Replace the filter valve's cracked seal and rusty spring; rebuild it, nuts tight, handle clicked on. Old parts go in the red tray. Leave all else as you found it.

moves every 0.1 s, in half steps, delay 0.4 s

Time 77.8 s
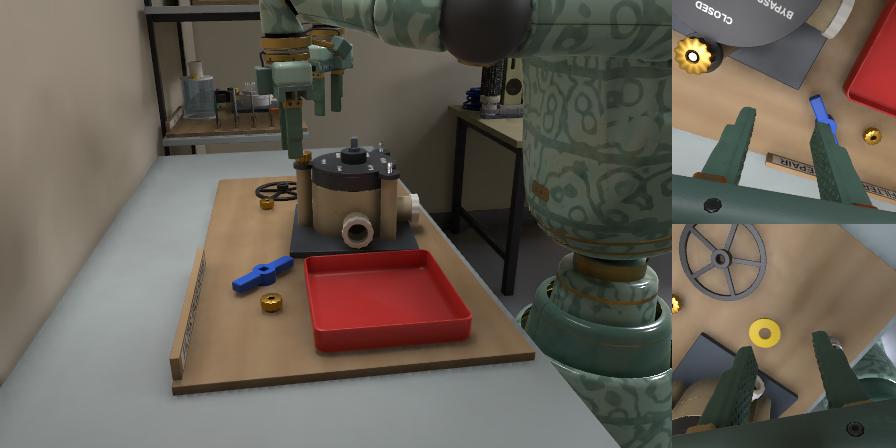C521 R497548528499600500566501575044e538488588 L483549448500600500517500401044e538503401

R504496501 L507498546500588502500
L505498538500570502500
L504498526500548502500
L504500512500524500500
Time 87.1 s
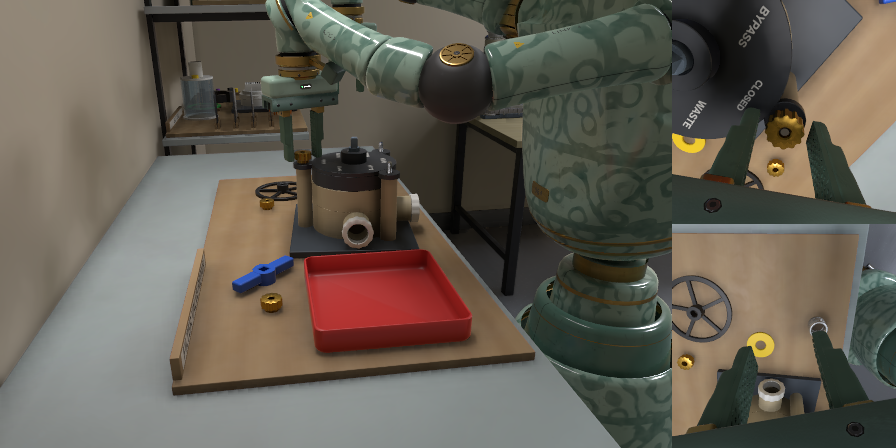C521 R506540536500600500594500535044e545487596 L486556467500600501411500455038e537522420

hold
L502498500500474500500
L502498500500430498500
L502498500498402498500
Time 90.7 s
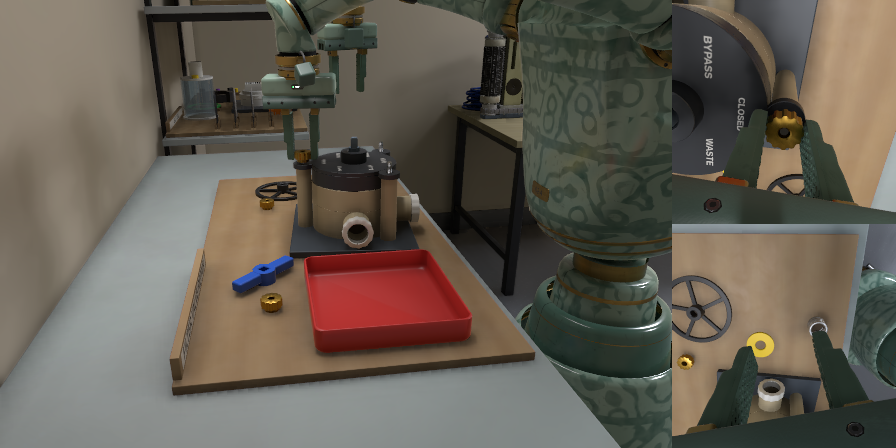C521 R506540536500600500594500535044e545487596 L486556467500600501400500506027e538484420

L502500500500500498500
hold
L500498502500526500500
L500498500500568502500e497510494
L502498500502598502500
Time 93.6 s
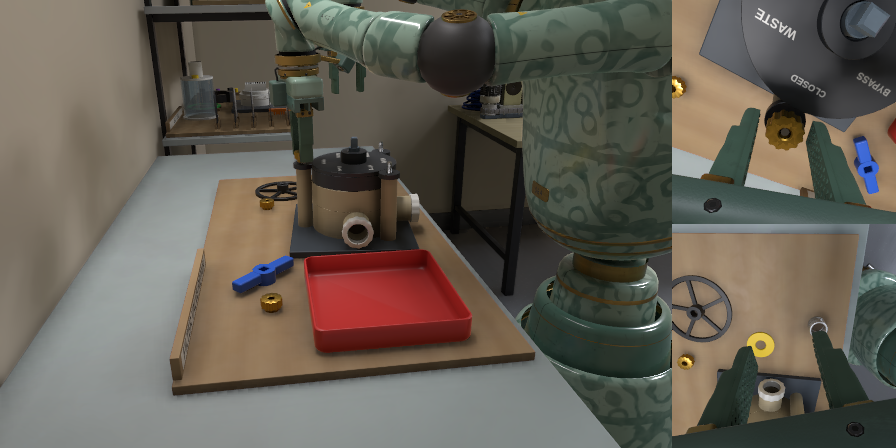C521 R506540536500600500594500535044e545487596 L486556467500600500510500401038e536514416

L500500500500608502500
L502498500500584502500
L502498500500540502500
L502500500500510500500
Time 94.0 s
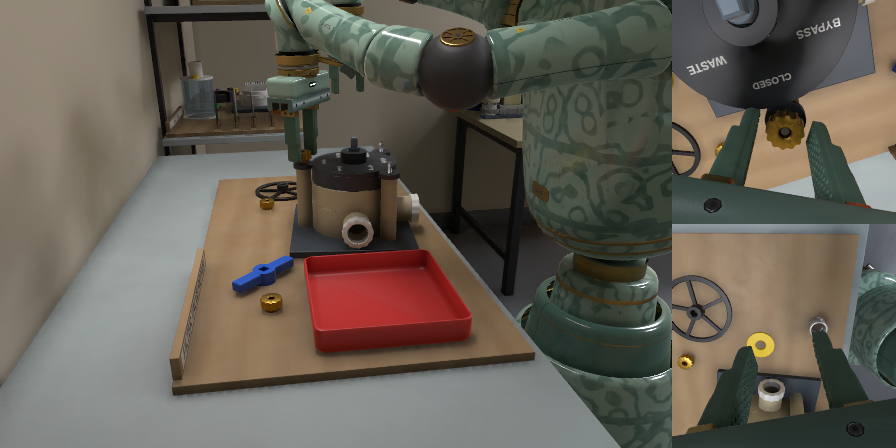C521 R506540536500600500594500535044e545487596 L486556467500600500442501418038e536518418

L502500500
hold
hold
L500498500500500500462
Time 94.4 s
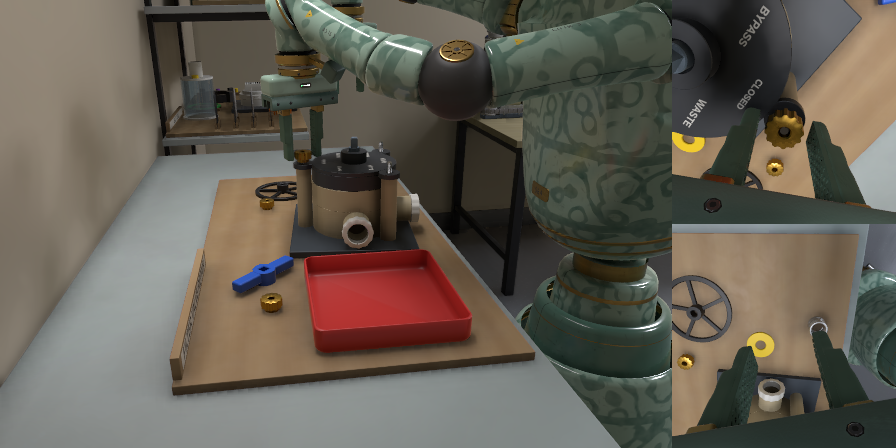C521 R506540536500600500594500535044e545487596 L486556467500600500411500455038e537521419

hold
hold
hold
L502498500500474500500
L502498500500432500500
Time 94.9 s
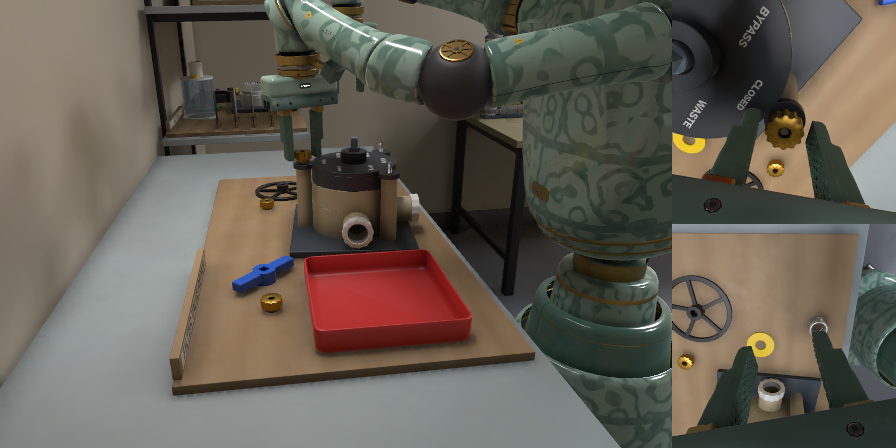C521 R506540536500600500594500535044e545487596 L486556467500600500411500455027e537521420

L502498500500402500500
L502498500498392498500
L502498500498392498500
L502498500500392498500
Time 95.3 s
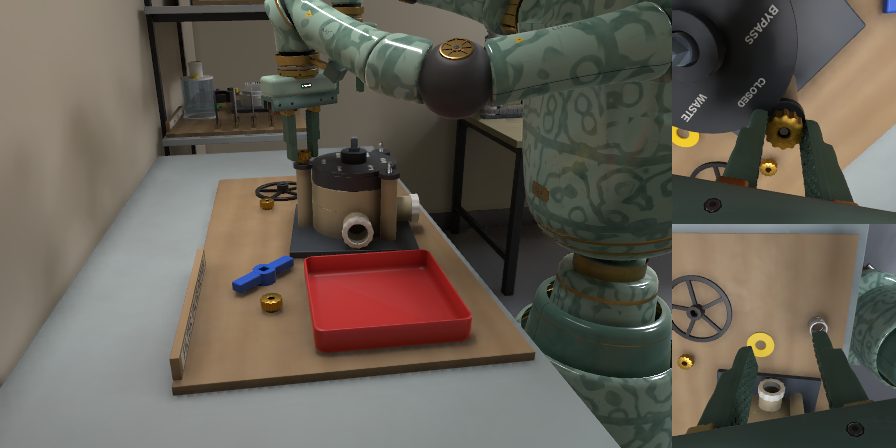C521 R506540536500600500594500535044e545487596 L486556467500600500424500435027e536519419

L502498500500392498500
L502498500499392496500
L502498500499392496500
L502498500497392496500
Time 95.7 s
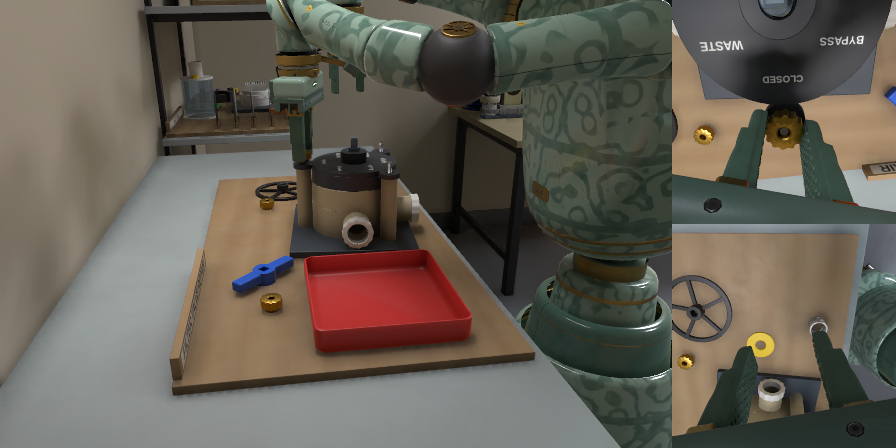C521 R506540536500600500594500535044e545487596 L486556467499600500495500400027e536515416

L502498502498392498500
L502498502498390498500
L502498502497390496500
L502498502499392496500
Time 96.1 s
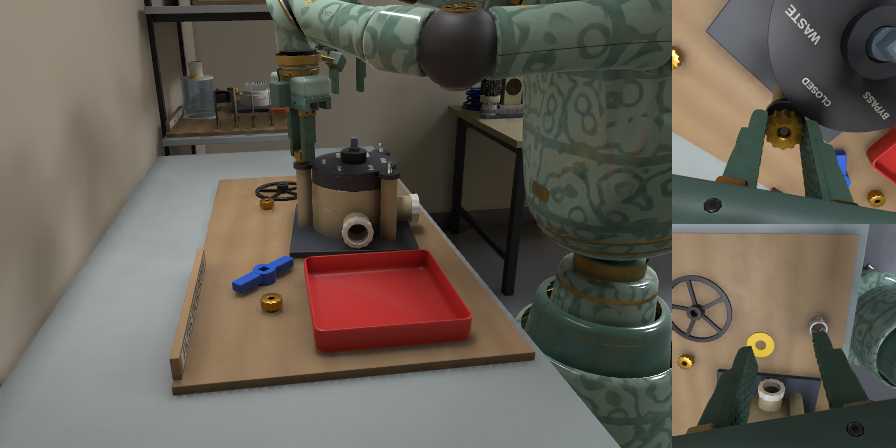C521 R506540536500600500594500535044e545487596 L486556467499600500570501428027e535509415

L502498502499392496500
L502498502499392496500
L500498502499392496500
L500498502499392496500
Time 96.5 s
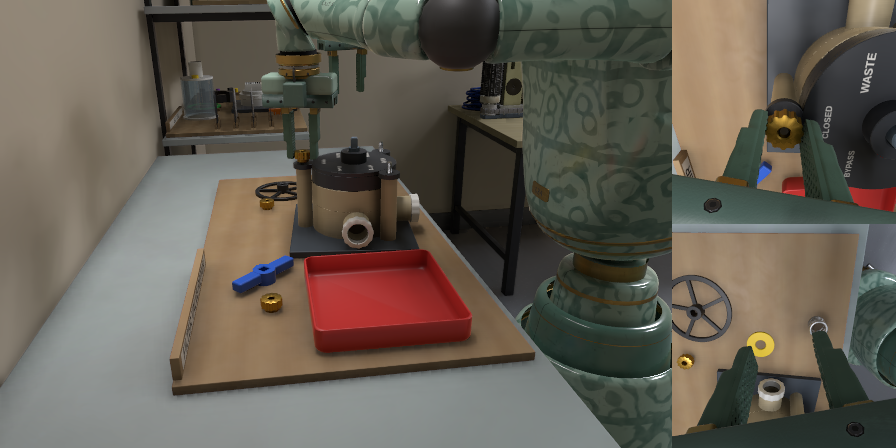C521 R506540536500600500594500535044e545487596 L486556467499600500600501493027e535505414

L500498502500392498500
L500500500500392498500
L500500500500392498500
L500500500500392498500
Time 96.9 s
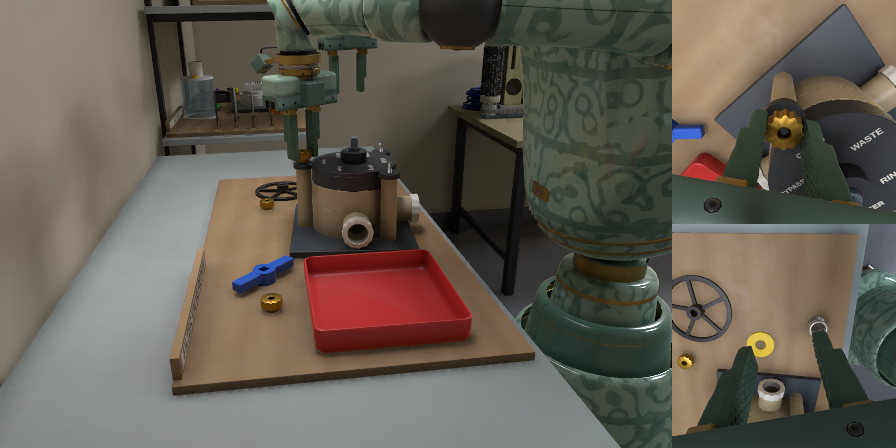C521 R506540536500600500594500535044e545487596 L486556467500600499566501575027e536499415

L500500500500392498500e503470510
L500500500500390498500
L500500500500390498500
L500500500500392498500
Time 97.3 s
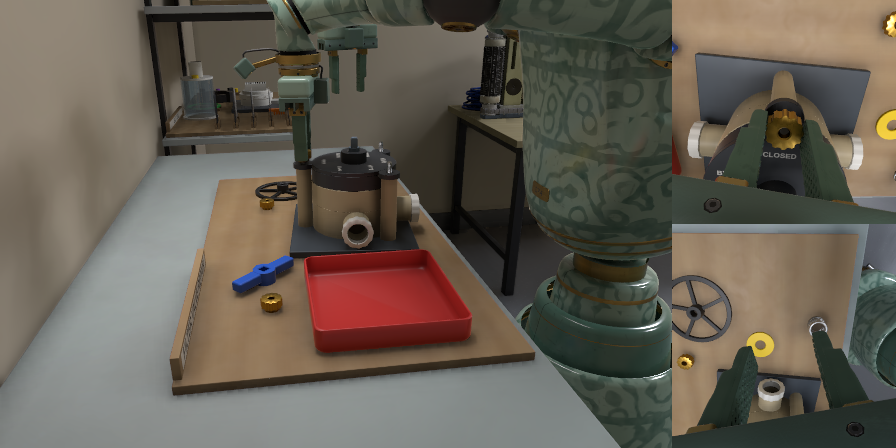C521 R506540536500600500594500535044e545487596 L486556467500600500490500600027e536494416

L500500500498392498500
L502500500497392496500e507472519
L502500500497416496500
L502500500498460498500
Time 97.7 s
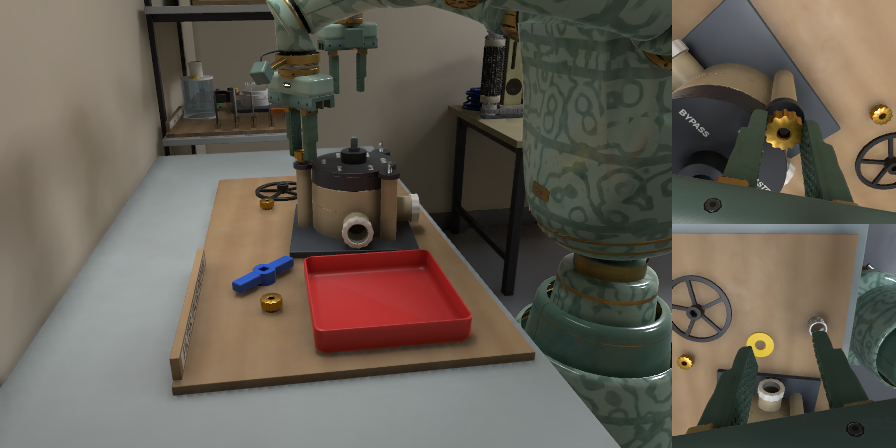C521 R506540536500600500594500535044e545487596 L486556467500600500427500568027e537489417

hold
hold
L502500500500500498511
hold
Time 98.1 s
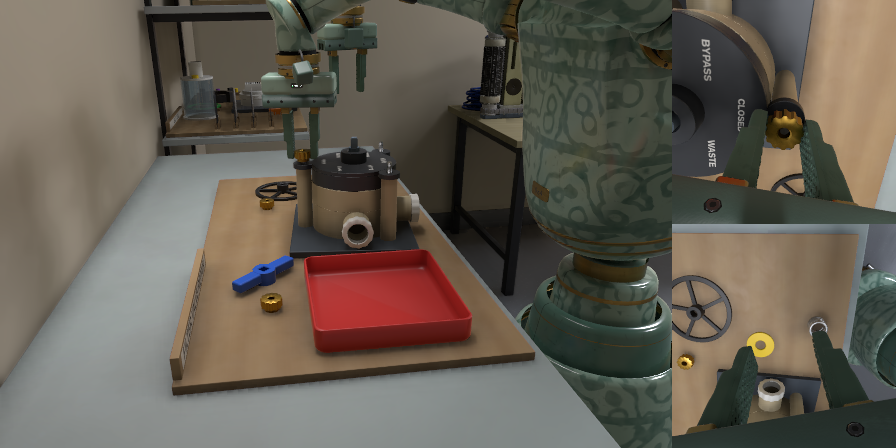C521 R506540536500600500594500535044e545487596 L485556467500600500400500506027e538483420

hold
L500498500500502500500
L500498500500508500500
L502498500500542500500
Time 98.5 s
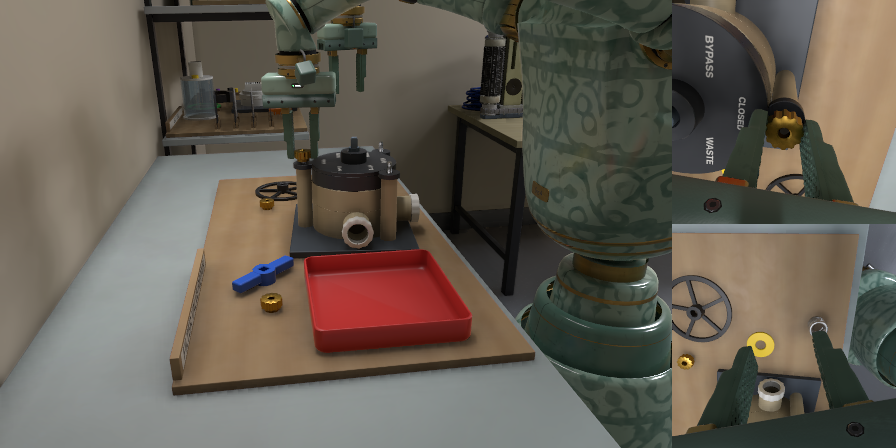C521 R506540536500600500594500535044e545487596 L486556467500600500400500505038e538483421

L502500500500580502500
L502500498502598502500
L502498500502600502500
L500498500500600502500e497520492
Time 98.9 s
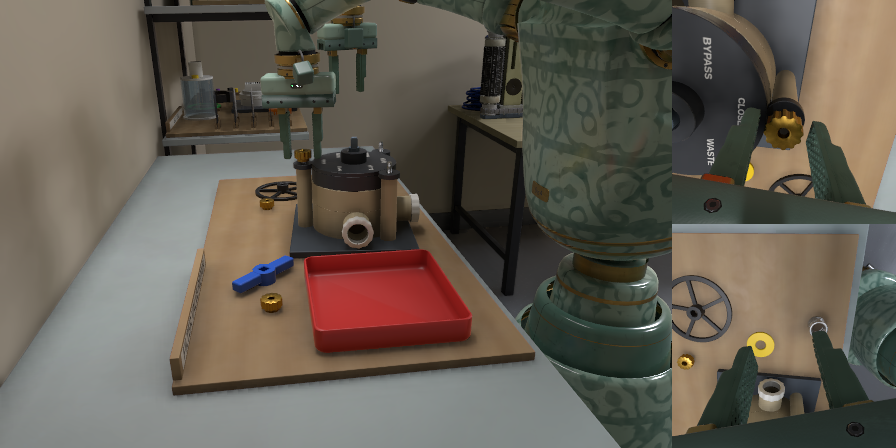C521 R506540536500600500594500535044e545487596 L486556467501600500402500519038e538484420

L500500500500600502500
L502500500500600502500
L502500500500600502500
L502498500500600500500
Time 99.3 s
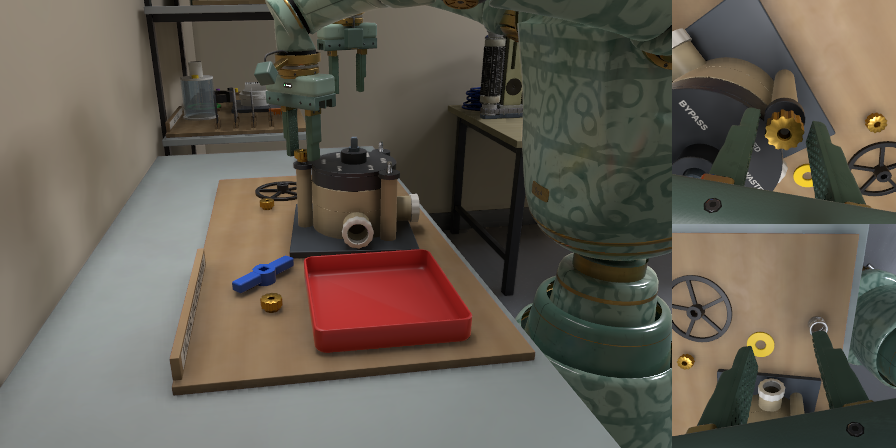C521 R506540536500600500594500535044e545487596 L486556467500600500434500575038e537489417

L502498500500600500500
L500500500502600502500
L500500500502600502500e499520494
L502498500500600502500
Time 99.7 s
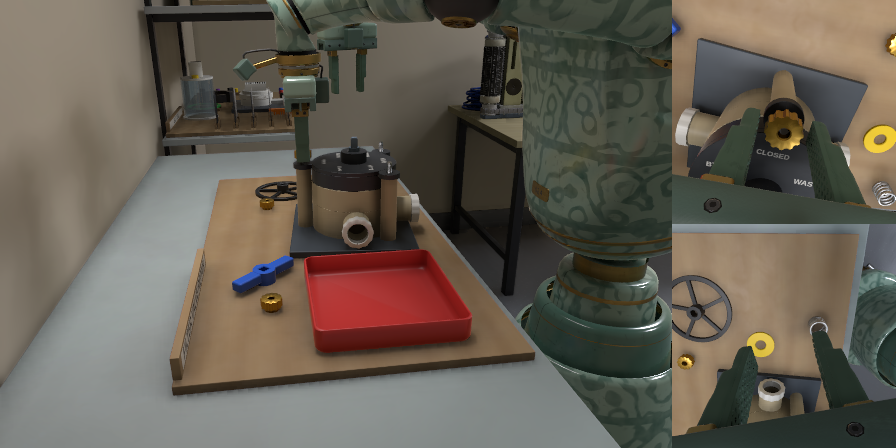C521 R506540536500600500594500535044e545487596 L486556467500600500504500600038e536494416

L502498500500600502500
L500498500500600502500
L502500500500600502500
L502500500500600502500
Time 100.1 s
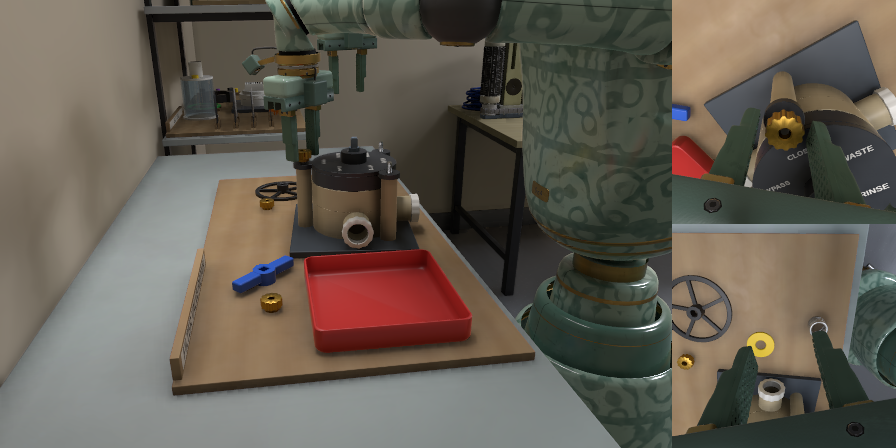C521 R506540536500600500594500535044e545487596 L486556467500600500572500570038e536499415

L500500500500600502500
L502500500502600502500
L502498500502600502500
L500498500500600502500
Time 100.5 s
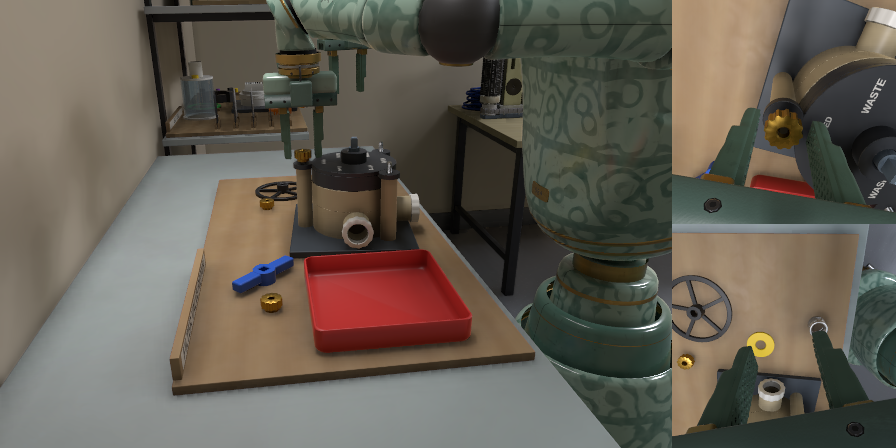C521 R506540536500600500594500535044e545487596 L486556467500600500600500492038e535506414

L500500500500594502500
L502500500500558502500
L502498500500520500462
hold
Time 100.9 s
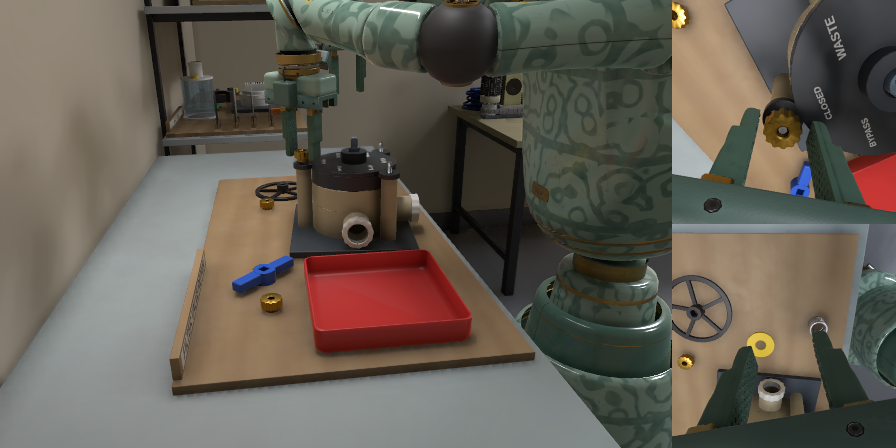C521 R506540536500600500594500535044e545487596 L486556467500600500567500425038e535511415

hold
hold
L500500498500492500500
L500498498498458500500
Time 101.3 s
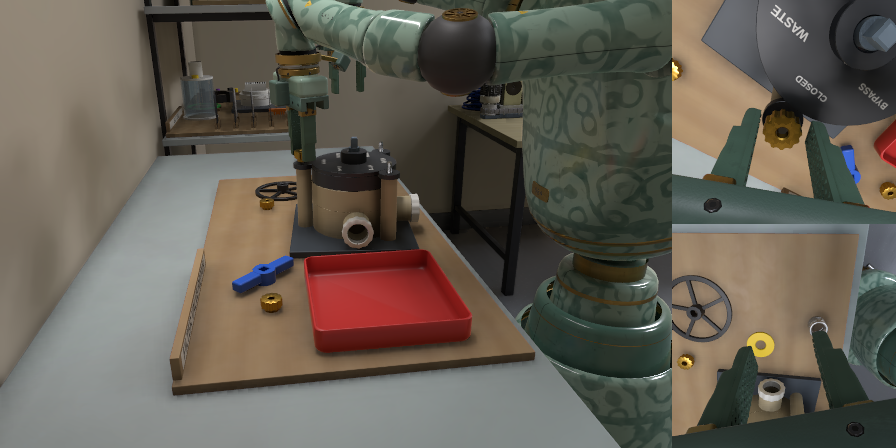C521 R506540536500600500594500535044e545487596 L486556467500600500544500410028e536512415

L502498498498422500500
L502496498498404498500
L502496498498400498500
L502496498498400498500
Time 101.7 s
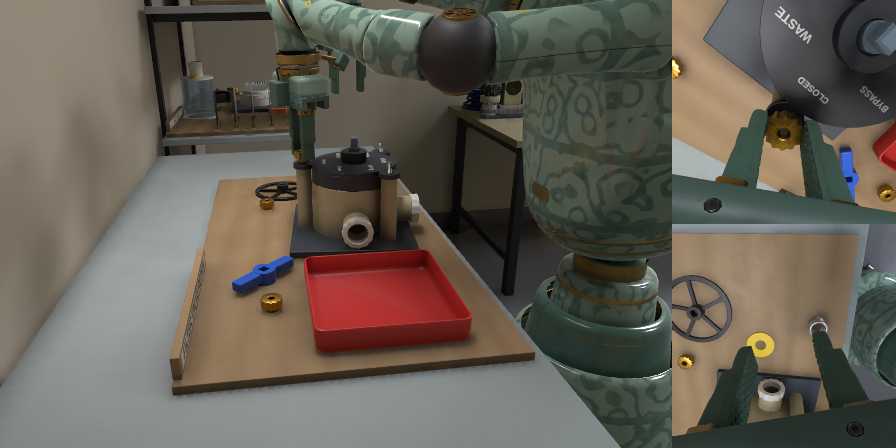C521 R506540536500600500594500535044e545487596 L486556467500600500556500417027e535512415

L502494498497402496500
L502494498497402496500
L502494498497400496500
L502494500500400498500e500466502
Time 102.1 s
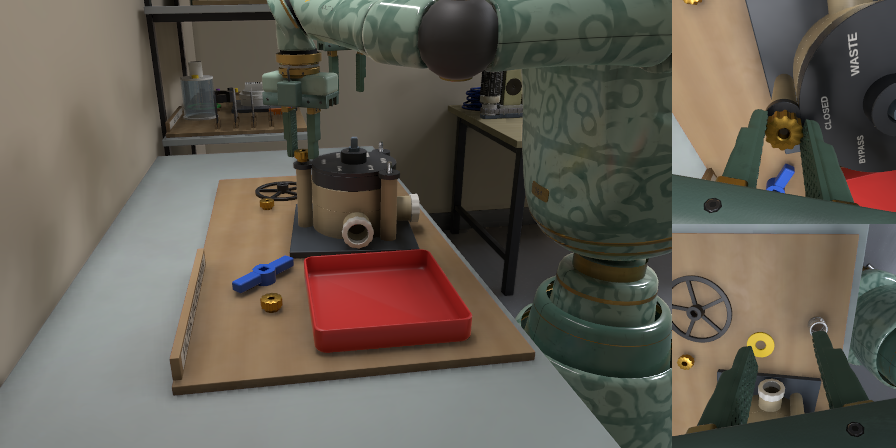C521 R506540536500600500594500535044e545487596 L486556467499600500594501467027e535508414

L502496500498400498500
L502496500500402498500
L502496500500402498500
L502496500500402498500
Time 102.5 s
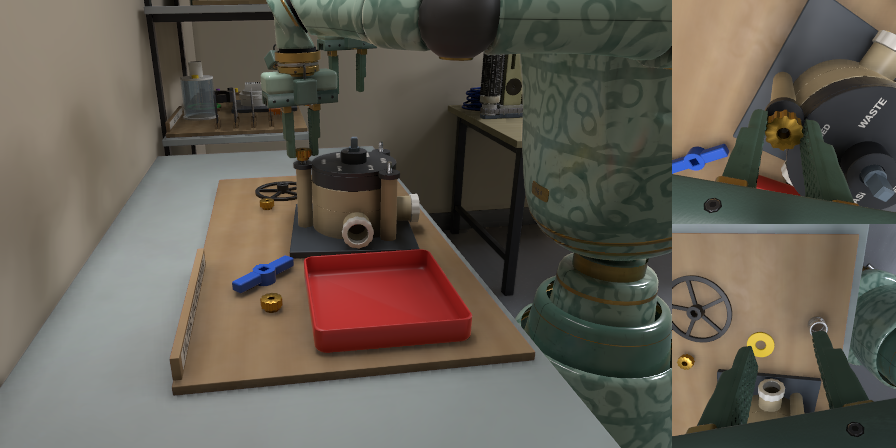C521 R506540536500600500594500535044e545487596 L486555467500600500592500540027e535503414

L502496500498408498500
L502496500498442500500
L502498500500480500500
hold
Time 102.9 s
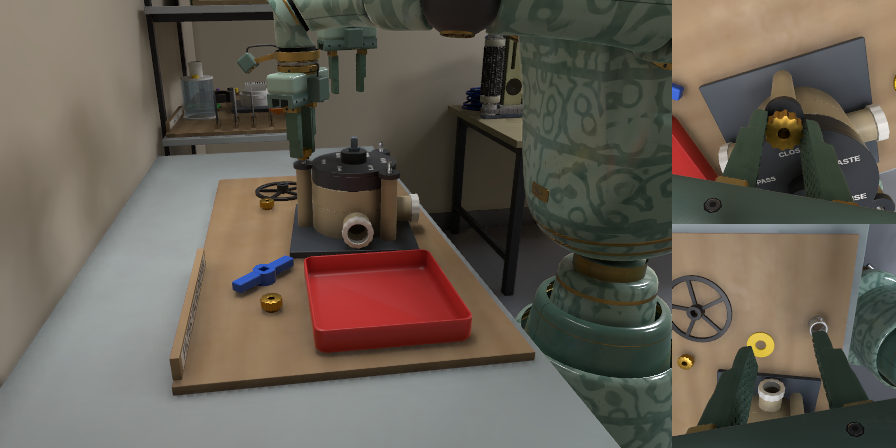C521 R506540536500600500594500535044e545487596 L486555467500600500531500595027e536495415

hold
L502484498
L501470496
L501460478
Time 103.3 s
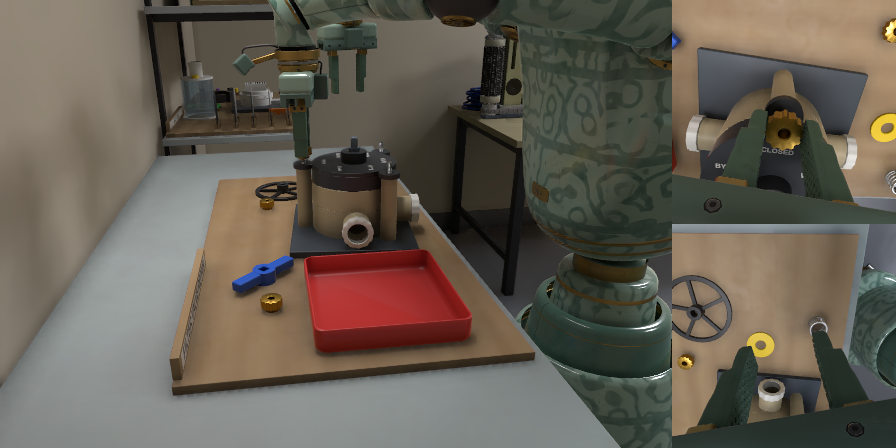C521 R506540536500600500594500535044e545487596 L486554467500600500505500600027e536493416

L499462454
L495480426500502500500
L494502402
L493514392
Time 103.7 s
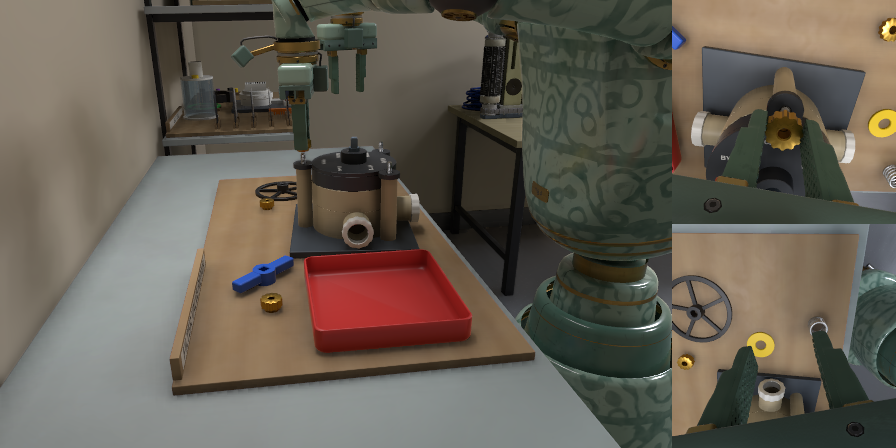C521 R506540536500600500594500535044e545487596 L486549465500600500505500600027e537491414

L493522392e520510430
L493532396500502500500
L493538398
L494544400
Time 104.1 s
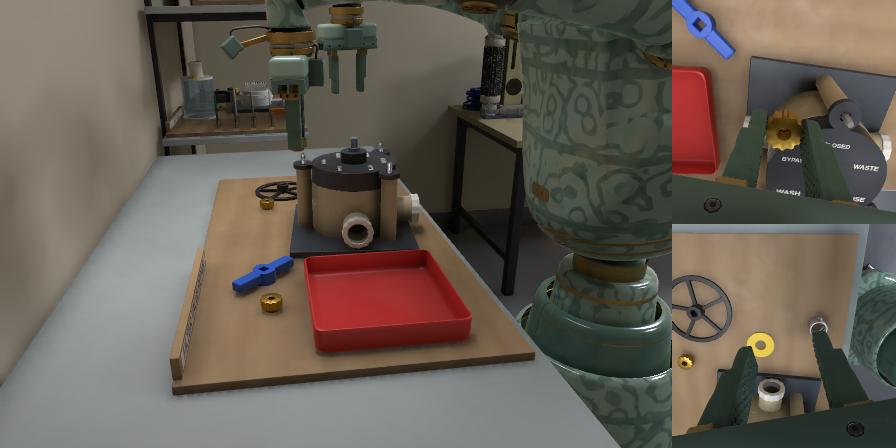C521 R506540536500600500594500535044e545487596 L484548448500600500506500600027e539490403

L494546400
L494546402
L494546402
L492548402498502502500
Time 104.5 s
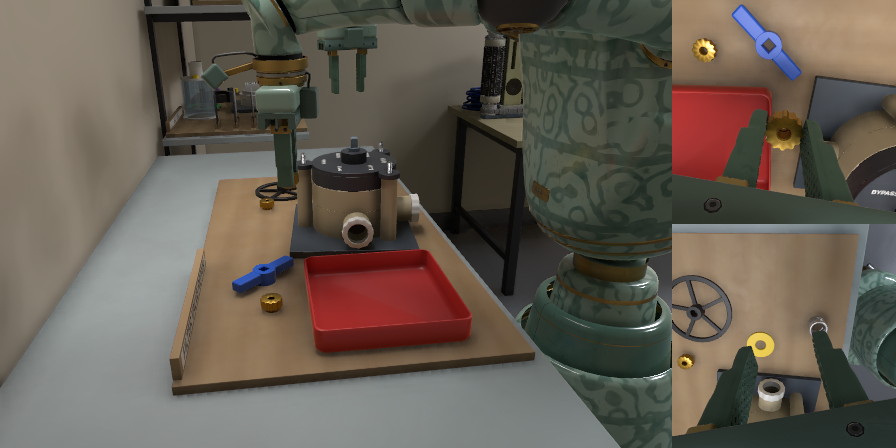C521 R506540536500600500594500535044e545487596 L483557423501600500507499600027e544496386

L492548402
L495550406
L496556414
L496564444
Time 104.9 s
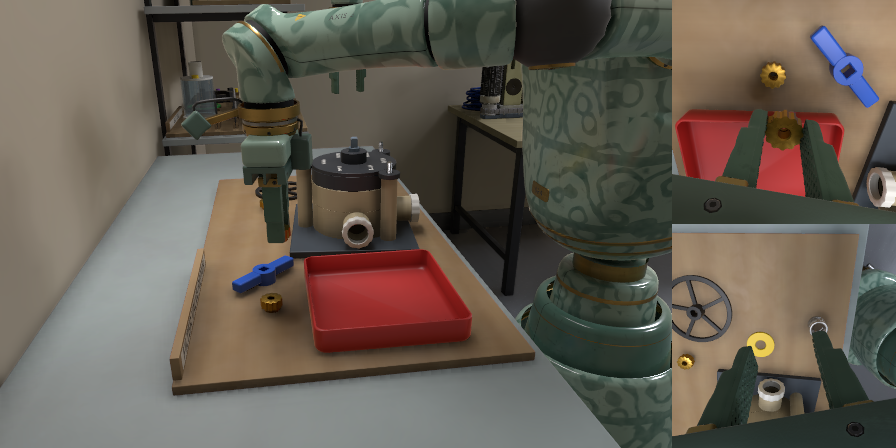C521 R506540536500600500594500535044e545487596 L481566404501600500508500600027e548502379

L498564474
L499550494
L500530502
L500514502
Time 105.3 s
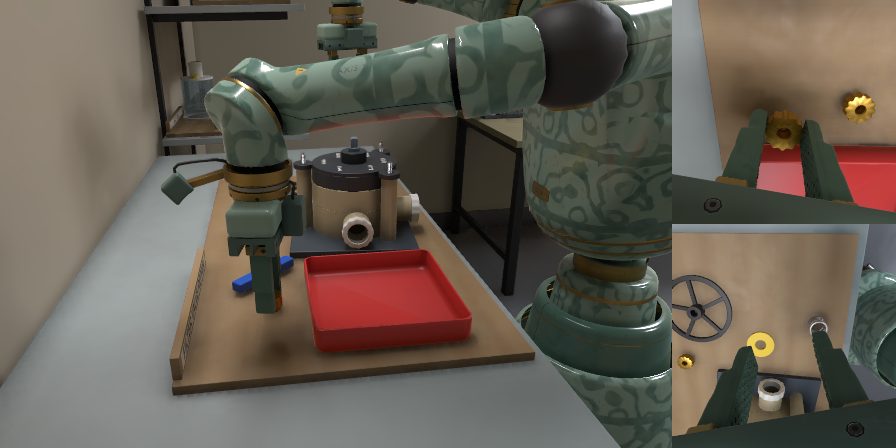C521 R506540536500600500594500535044e545487596 L480580383501600500508500600027e551512376

hold
hold
hold
L502506502500500500517
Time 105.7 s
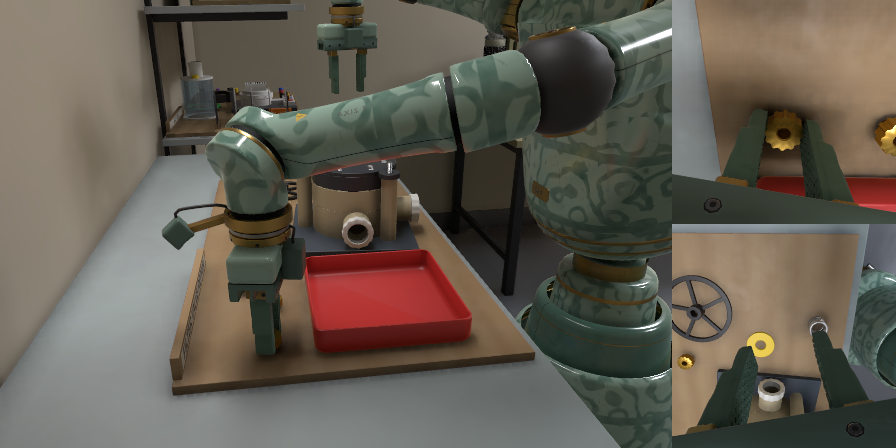C521 R506540536500600500594500535044e545487596 L480587382500600499508501600027e550516377

Le498496500
hold
hold
L500494500
L500484500
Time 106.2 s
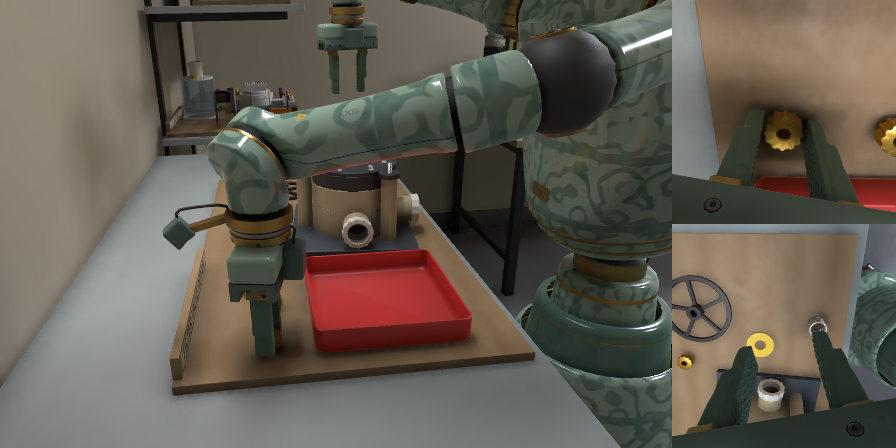C521 R506540536500600500594500535044e545487596 L480588382500600499508501600044e550516377

L500468502502502500500
L506444513502508500500
L510428527500514500503
L515432546500522500500
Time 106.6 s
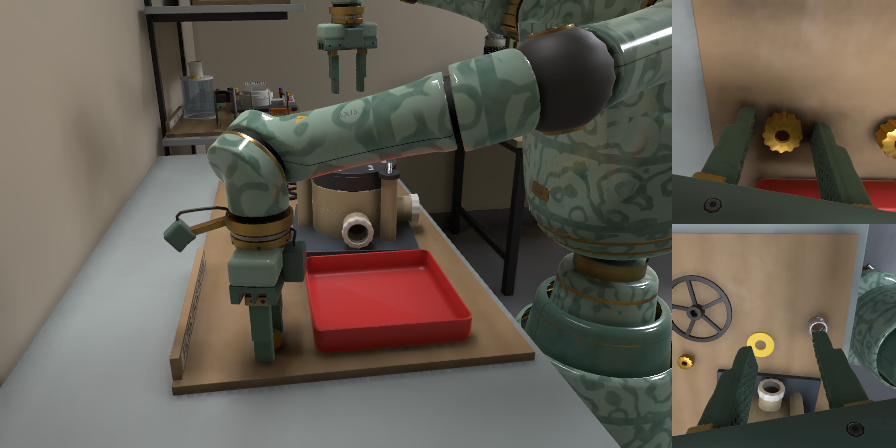C521 R506540536500600500594500535044e545487596 L480588383500600499508501600044e550516377

L521446564500530500500
L524456571500536500500
L524456571500536498503
L524456571500536498500e495470507
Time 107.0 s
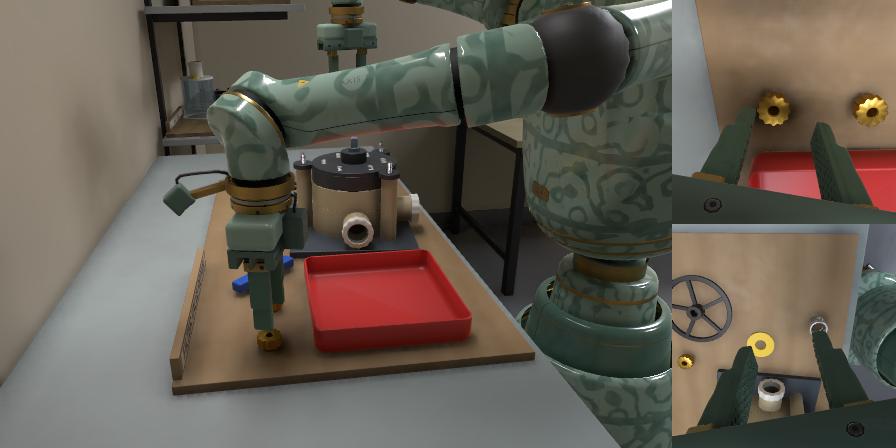C521 R506540536500600500594500535044e545487596 L481575387500600500516500599047e552508374

L525456573500536500500
L525458573502536500500
L524458571502536500503
L524458571500534500500
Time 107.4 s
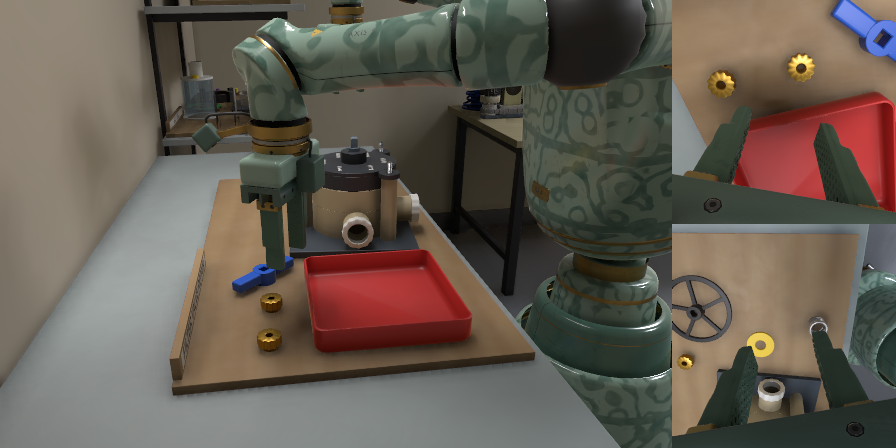C521 R506540536500600500594500535044e545487596 L486565402500600499541501591050e552503374

L524458571500534500500
L524462571502536498500
L524466571502536498503
L524470571500536500500
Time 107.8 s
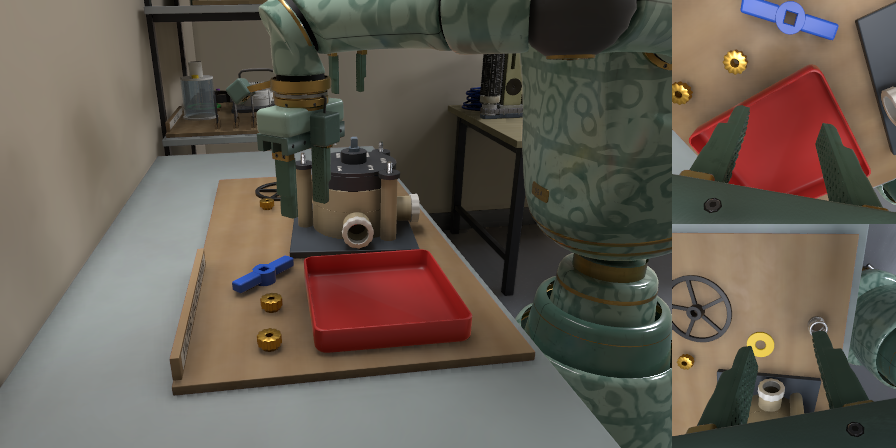C521 R506540536500600500594500535044e545487596 L490558416500600500562501579053e550499375

L524474571500536500500
L524478571500534500500
L522482572502534500500
L524486571502536500500
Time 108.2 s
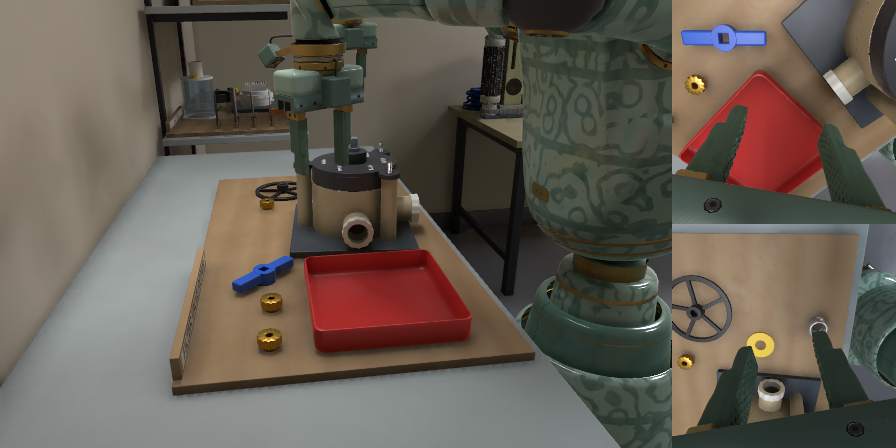C521 R506540536500600500594500535044e545487596 L495549431500600500580500559056e547495381

L524488569500536500503
L524490569500534500500
L524492567502532500500
L518496554502526500500
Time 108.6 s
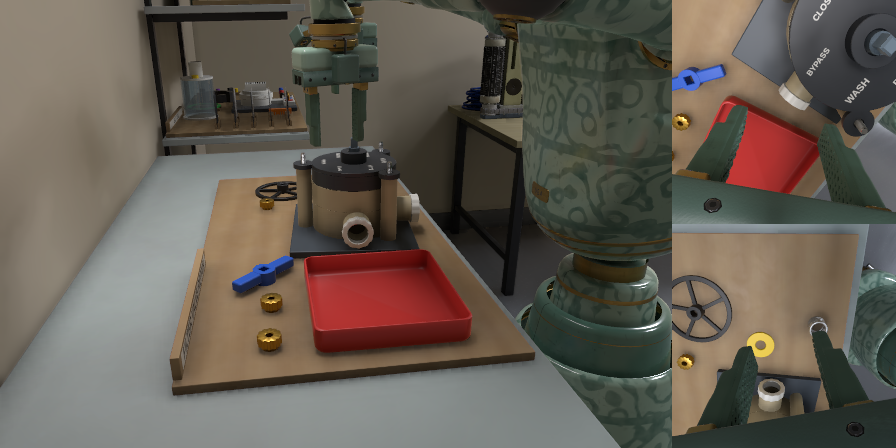C521 R506540536500600500594500535044e545487596 L500544447500600500593500536056e543492389

L511496535500518500500
L507498517
hold
hold
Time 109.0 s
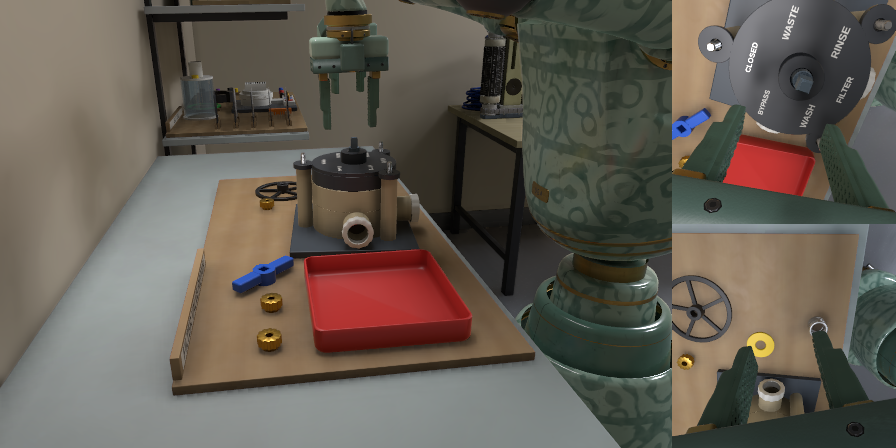C521 R506540536500600500594500535044e545487596 L506542464500600500600500508059e539491401

hold
hold
L502514500502502500500
L500530502
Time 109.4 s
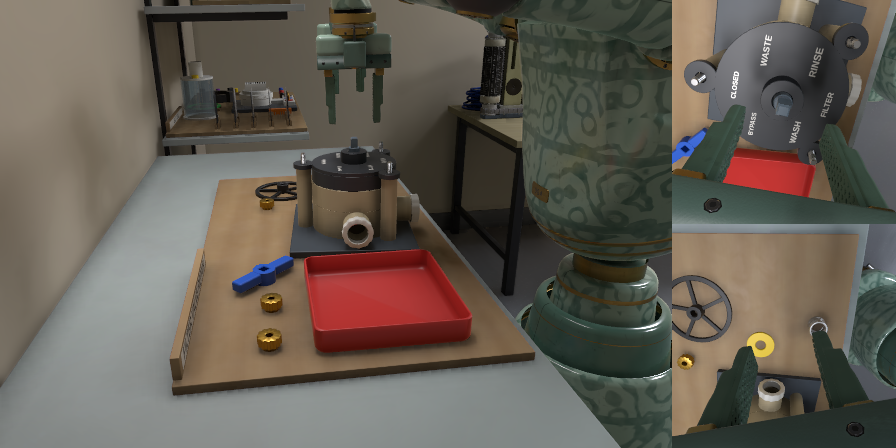C521 R506540536500600500594500535044e545487596 L507542467500600499600500502059e538491403

L500548502
L500560500
L502552500500500502500
L502534500
L502516500
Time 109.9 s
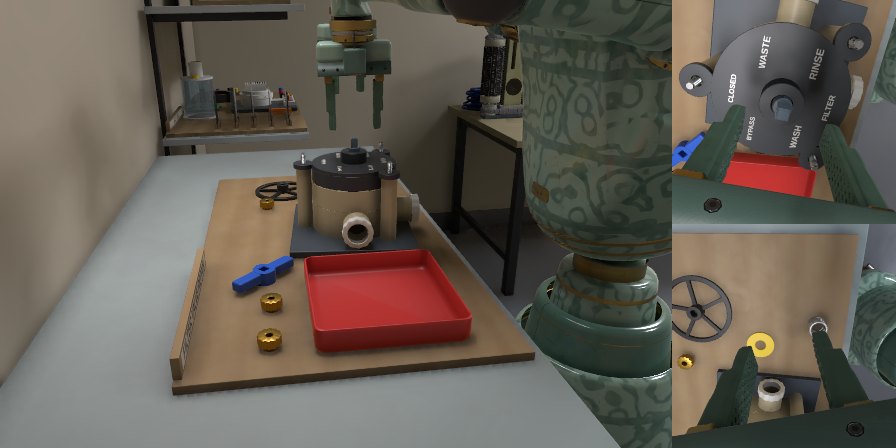C521 R506540536500600500594500535044e545487596 L506547468500600500600500502059e538496402

hold
hold
L500498500500500500460
L500498500500500500460
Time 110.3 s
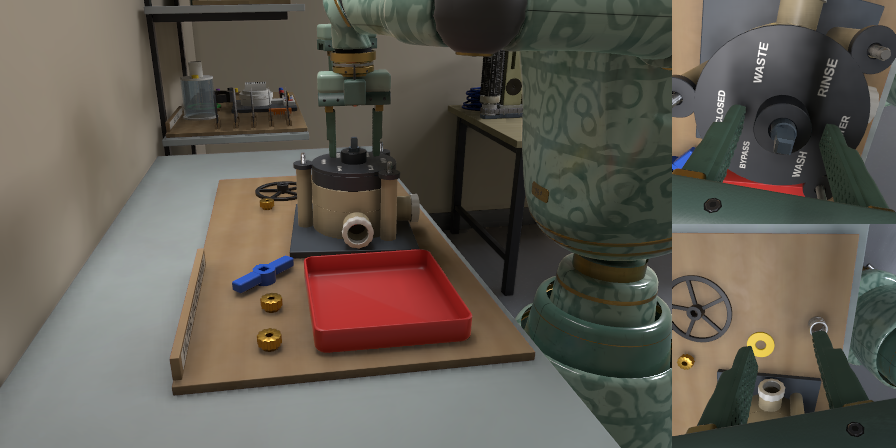C521 R506540536500600500594500535044e545487596 L506557467500600500600500501059e538502402

L502498500500500500460
L502498500500500500490
L502498500500500500490
L502498500500500500490
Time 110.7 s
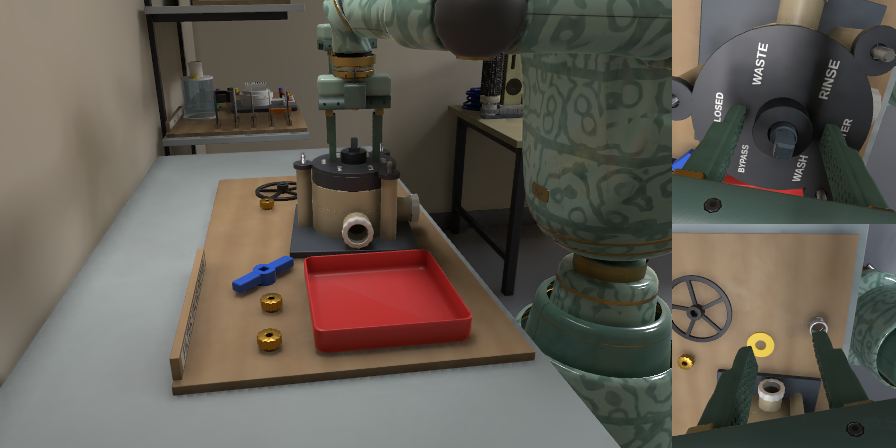C521 R506540536500600500594500535044e545487596 L506557467500600500600500501058e538502402

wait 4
L502484500
L500470500
L500454502
L502440500
L502420498
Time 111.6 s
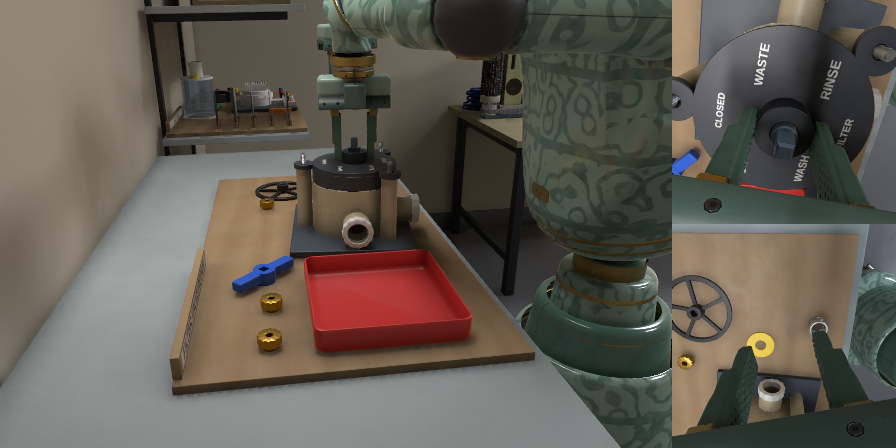C521 R506540536500600500594500535044e545487596 L506557467500600500600500501041e538502402

L501410492
L505430467
L509462438
L512486411
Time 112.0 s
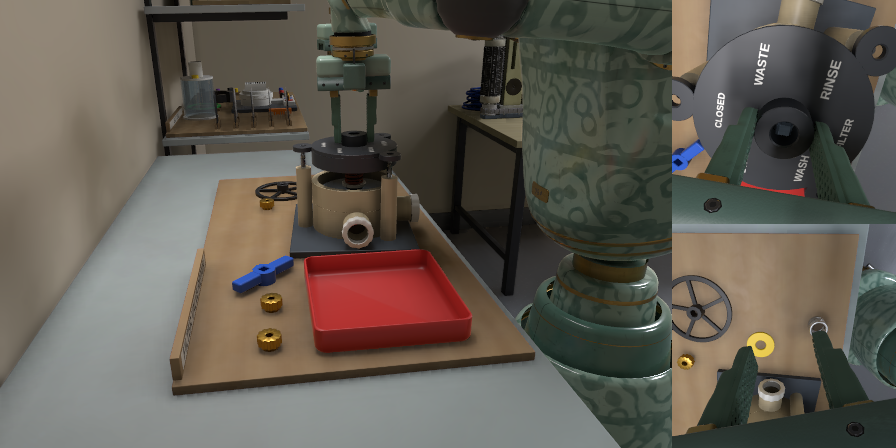C521 R506540536500600500594500535044e545487596 L506548467500600500600500501041e538495402

L513502395
L515510391
L515514393498500500500
L515518393
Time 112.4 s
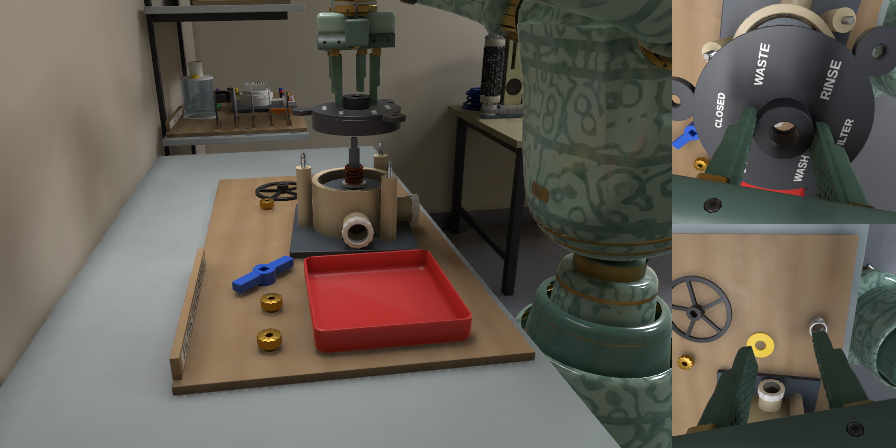C521 R506540536500600500594500535044e545487596 L508534458500600501600500501041e543486392

L515524393
L515528393
L515534395
L514536397
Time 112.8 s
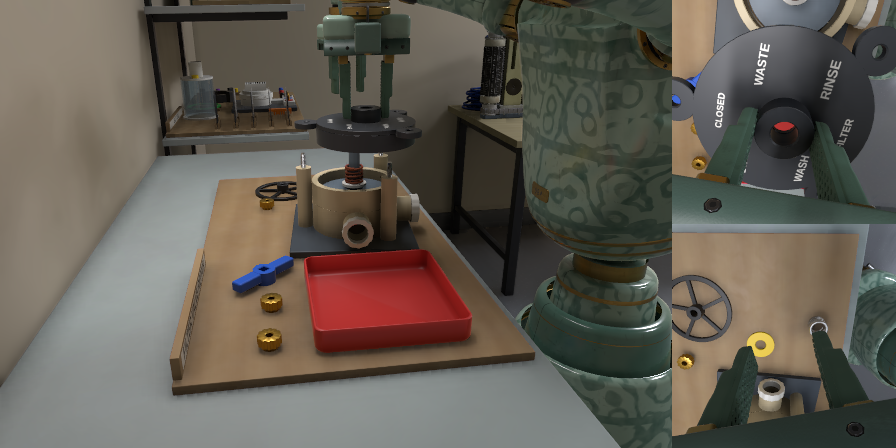C521 R506540536500600500594500535044e545487596 L510535438499600501600501501041e551489378

L514538399
L514540399
L514540399
L512540401
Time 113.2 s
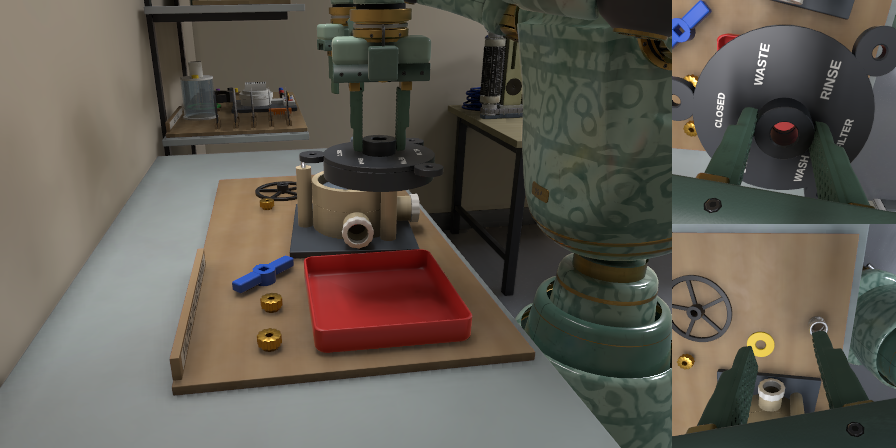C521 R506540536500600500594500535044e545487596 L514543412500600500600500501041e567498360

L512540401
L514540401
L514540401
L512540401
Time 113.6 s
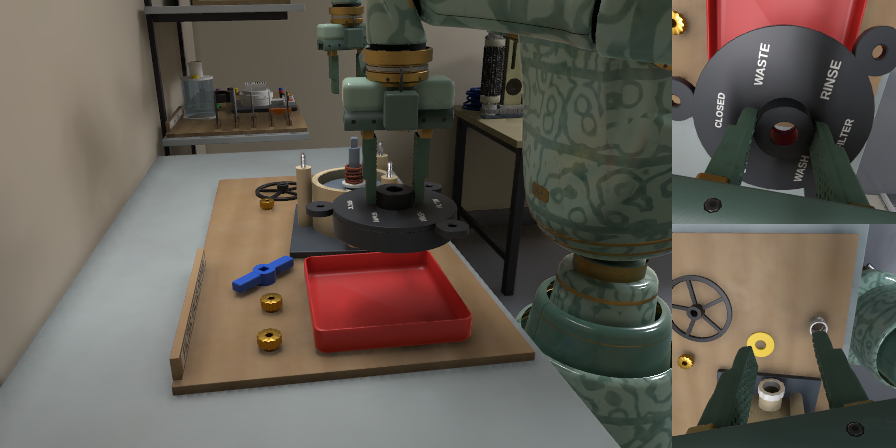C521 R506540536500600500594500535044e545487596 L517552389500600500600500501041e580504351

L512542403498500502500
L512552413
L510560430
L506566461
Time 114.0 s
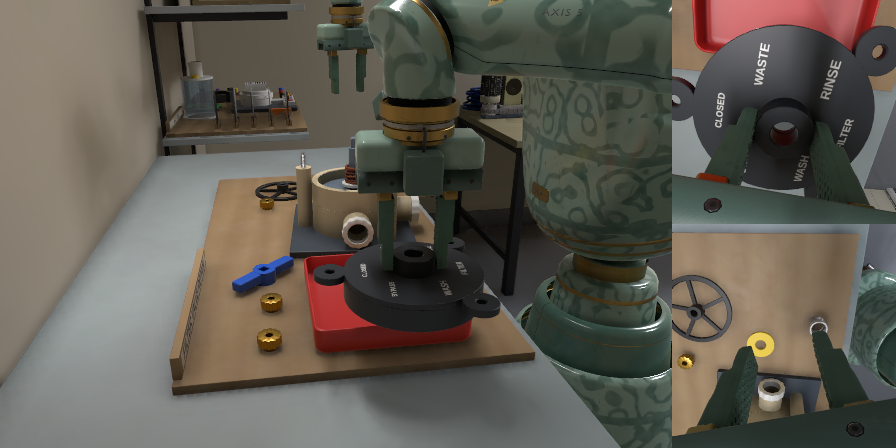C521 R506540536500600500594500535044e545487596 L519560370501600500600499501041e588508348

L503566490
L500550502
L501530504
L501512504
